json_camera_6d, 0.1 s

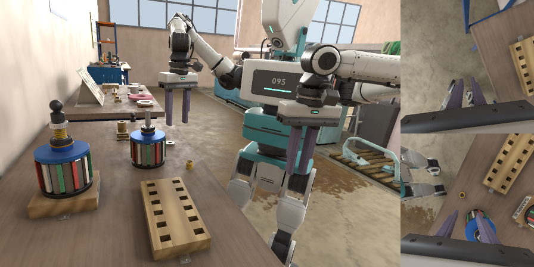R -82 -45 822, -7 94 34, -77 16 -61, 55. L 240 88 578, -6 94 33, -100 -3 -10, 22. Base. Camera 419, 6 -94 -33
{"right": {"position": [-0.082, -0.045, 0.822], "rotation": [0.628, 0.307, -0.715, -0.775, 0.165, -0.610], "gripper": 0.055}, "left": {"position": [0.240, 0.088, 0.578], "rotation": [0.081, 0.337, -0.938, -0.995, -0.026, -0.095], "gripper": 0.022}, "base": [0.000, 0.000, 0.000]}

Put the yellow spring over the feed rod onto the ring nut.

{"right": {"position": [-0.053, 0.006, 0.832], "rotation": [0.760, 0.260, -0.596, -0.647, 0.217, -0.731], "gripper": 0.055}, "left": {"position": [0.240, 0.088, 0.578], "rotation": [0.081, 0.338, -0.938, -0.995, -0.025, -0.095], "gripper": 0.022}, "base": [0.000, 0.000, 0.000]}
